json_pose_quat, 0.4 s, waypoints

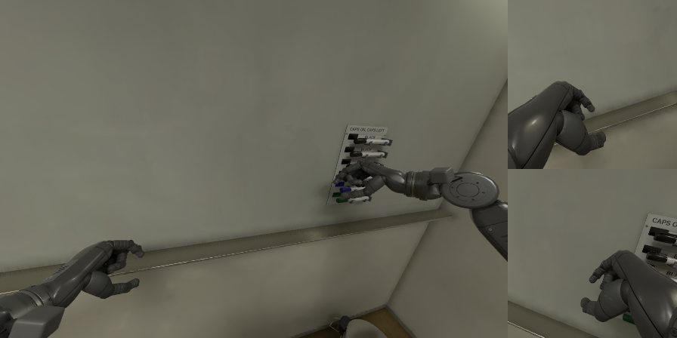R 559 -404 1037, 47 52 -71, 84 0 55, 16, tips 14 25 124, 15 70 125, 6 43 74, -10 40 66, -22 39 59. L 543 113 892, 41 -53 -75, -88 0 -48, 25, tips 15 -19 124, 15 -74 125, 7 -44 74, -10 -40 66, -21 -39 60. Base. Head -17 6. Camera 223 -28 1233, 89 -29 -35, -28 -96 8
{"right": {"position": [0.559, -0.404, 1.037], "rotation": [0.012, 0.600, 0.706, 0.377], "gripper": 0.016, "thumb": [0.014, 0.025, 0.124], "index": [0.015, 0.070, 0.125], "middle": [0.006, 0.043, 0.074], "ring": [-0.010, 0.040, 0.066], "little": [-0.022, 0.039, 0.059]}, "left": {"position": [0.543, 0.113, 0.892], "rotation": [0.020, 0.609, -0.708, 0.356], "gripper": 0.025, "thumb": [0.015, -0.019, 0.124], "index": [0.015, -0.074, 0.125], "middle": [0.007, -0.044, 0.074], "ring": [-0.010, -0.040, 0.066], "little": [-0.021, -0.039, 0.060]}, "base": [0.000, 0.000, 0.000], "head": [-0.300, 0.101]}

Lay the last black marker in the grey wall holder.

{"right": {"position": [0.545, -0.340, 0.939], "rotation": [-0.007, 0.611, 0.704, 0.362], "gripper": 0.017, "thumb": [0.015, 0.025, 0.124], "index": [0.015, 0.069, 0.125], "middle": [0.006, 0.044, 0.074], "little": [-0.021, 0.039, 0.060]}, "left": {"position": [0.543, 0.113, 0.891], "ring": [-0.010, -0.040, 0.067]}}
